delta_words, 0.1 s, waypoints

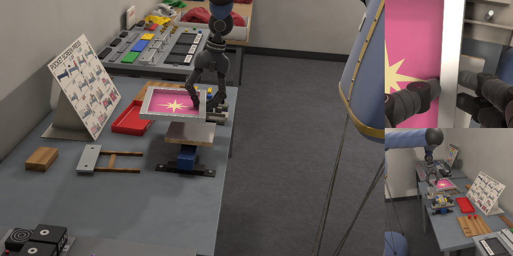R 66 620 1542, -15 99 0, 99 15 -3, 16, tips 0 -20 177, 15 18 177, -15 18 177. Base. Camera 801, 2 42 91, 100 -5 0

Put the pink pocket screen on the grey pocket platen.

R right 18 up 5 away 14 cw 4 close 15t500534481i500477491m500476490 B500501500
